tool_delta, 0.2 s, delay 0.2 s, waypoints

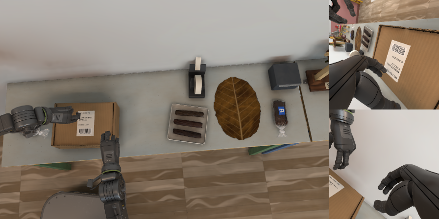R -218 1023 168, -10 78 62, -9 -63 77, 20, tips 12 23 104, 20 55 105, 5 55 105, -8 34 55, -18 33 50. L -396 1071 279, -9 86 51, -96 -21 19, 63, tips 13 -1 105, 20 -77 105, 6 -77 106, -8 -33 55, -18 -32 50. Base. Camera 1231, -1 96 26, 100 1 0

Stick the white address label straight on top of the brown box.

R500500501500500500499t500500500i500499500m500500500l500500499 L543568458499501499501t500500500i500499500m500500500r500500500l500500500 B500500500
